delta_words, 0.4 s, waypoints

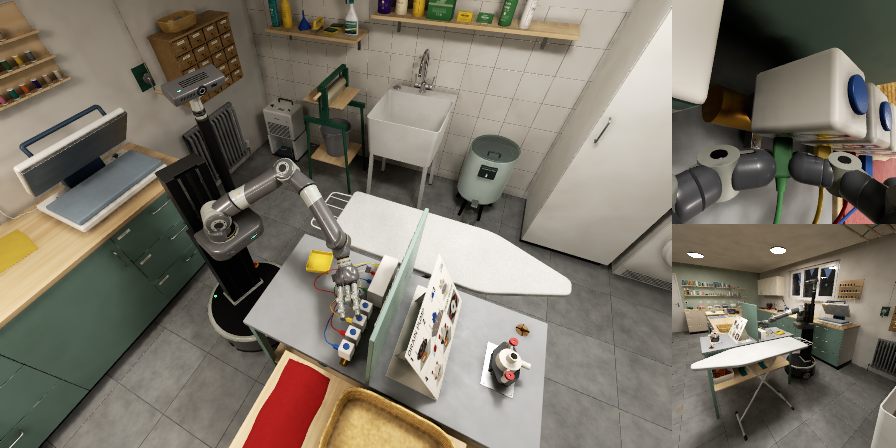R 31 1177 572, 23 57 -79, -27 -74 -62, 7, tips 0 -18 156, 30 94 177, 0 13 159, -30 94 177. Base. Camera 2134, -3 75 66, 100 4 0

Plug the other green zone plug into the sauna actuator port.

R right 4 down 2 ccw 1 close 7t500513493i500500500m500477487r500500500 B500500500
